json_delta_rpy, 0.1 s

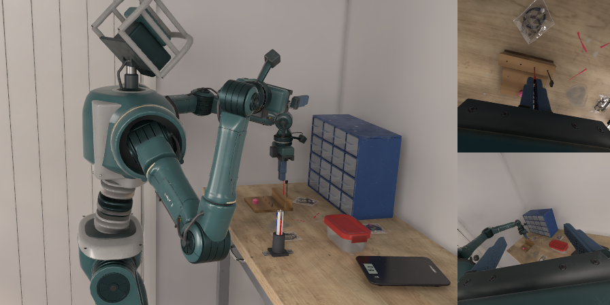R 319 -362 1401, 67 74 -7, 73 -67 -15, 110. L 596 297 996, 2 0 -100, 0 -100 0, 3. Base. Camera -115 -1514 1576, 26 93 -25, 96 -26 3

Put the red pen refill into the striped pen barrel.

{"left": {"position": {"x": -0.1, "y": 0.0, "z": 5.9}, "grip": 0.00}}
